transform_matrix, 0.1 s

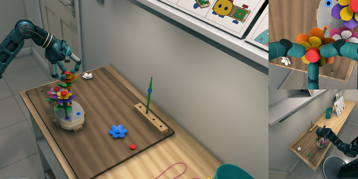R 427 -9 1036, 26 -6 -97, -86 44 -25, 26, tips 0 -22 136, 18 11 137, -18 11 136. Base. Camera 119 -850 1634, 49 62 -61, 82 -58 7
matrix: -0.437 -0.863 0.255 0.427 -0.897 0.437 -0.058 -0.009 -0.062 -0.254 -0.965 1.036; gripper: 0.026; thumb: 0.000 -0.022 0.136; index: 0.018 0.011 0.137; middle: -0.018 0.011 0.136
base: 0.000 0.000 0.000

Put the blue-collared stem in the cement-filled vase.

matrix: -0.437 -0.862 0.256 0.427 -0.897 0.437 -0.058 -0.009 -0.062 -0.255 -0.965 1.036; gripper: 0.028; thumb: 0.000 -0.023 0.136; index: 0.019 0.011 0.137; middle: -0.019 0.010 0.136
